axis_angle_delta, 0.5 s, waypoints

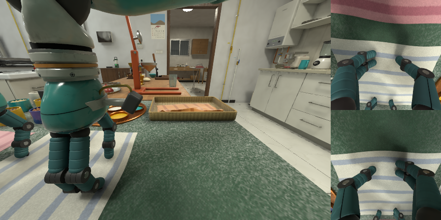R 335 113 17, 1 0 -100, -100 0 -1, 41, tips 0 -30 145, 12 28 146, -12 28 146. L 338 294 17, 0 -1 -100, 100 0 0, 41, tips 0 30 145, 12 -29 146, -12 -28 146. Base. Head 0 22. Camera 189 -1 179, 93 0 -37, 0 -100 0

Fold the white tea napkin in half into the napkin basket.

right position: 0.1 0.0 -0.3; rotation: -0.36 -0.90 -0.23 0.1; gripper: 3.2; thumb: 0.0 0.6 0.0; index: 0.0 -0.4 0.0; middle: 0.0 -0.4 0.0
left position: 0.0 0.0 -0.3; rotation: -0.41 -0.91 0.00 0.2; gripper: 2.5; thumb: 0.0 -0.4 0.1; index: 0.0 0.4 0.1; middle: 0.0 0.4 0.1
base: 0.0 0.0 0.0
head: 0.1 -0.1
